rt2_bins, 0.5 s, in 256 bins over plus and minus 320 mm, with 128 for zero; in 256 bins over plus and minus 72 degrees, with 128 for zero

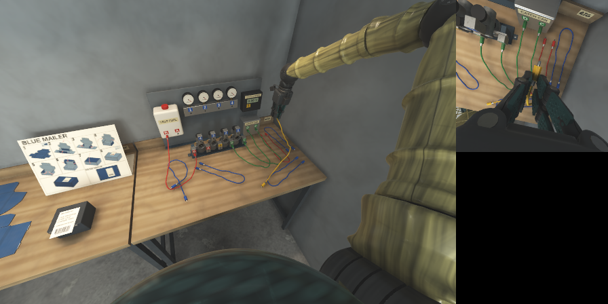R 817 -518 282, 13 1 -99, 3 -100 0, 12. Base. Head -17 44. Camera 129 -25 760, 69 -21 -69, -29 -96 0

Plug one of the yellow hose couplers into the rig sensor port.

0 171 152 112 128 128 128 255 128 128 128 128 128
